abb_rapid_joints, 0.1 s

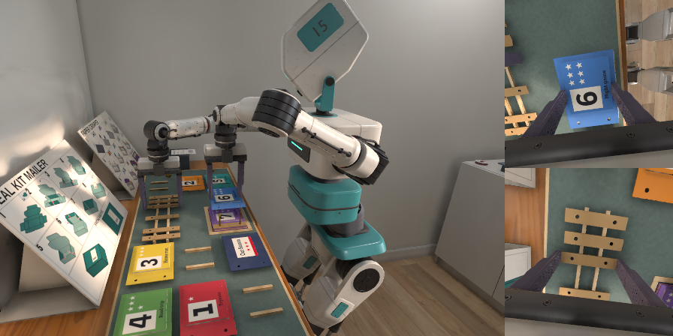R joints 91 5 -86 47 -92 94 -50, 596 -66 28, 0 0 -100, -100 -3 0, 105. L joints 119 14 -106 101 -64 78 172, 388 11 89, 0 0 -100, -100 -3 0, 84. Torso joints 306. Base. Camera 503 885 505, -21 -91 -35, -98 21 3
T_ROB_R: MoveAbsJ [91.3,5.4,-86.4,47.4,-91.5,93.7,-49.7], vmax, fine, tool0;
T_ROB_R: g_MoveTo 104.6;
T_ROB_L: MoveAbsJ [118.9,14.2,-105.8,101.1,-63.5,77.8,171.7], vmax, fine, tool0;
T_ROB_L: g_MoveTo 84.1;
Set_torso [305.8];
Set_base [0.0,0.0,0.0];

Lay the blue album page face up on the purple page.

T_ROB_R: g_MoveTo 98.6;
T_ROB_L: MoveAbsJ [119.0,15.6,-106.1,102.4,-63.8,77.7,171.4], vmax, fine, tool0;
T_ROB_L: g_MoveTo 78.2;
